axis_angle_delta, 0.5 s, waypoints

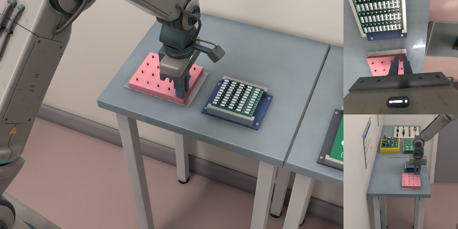R 587 -28 834, 0 0 -100, -99 -15 0, 12. Camera -48 -481 1651, 52 40 -76, 56 -83 -5

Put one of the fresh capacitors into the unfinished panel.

position: 0.0 0.0 0.0; rotation: 0.56 0.83 0.01 0.7; gripper: 0.0
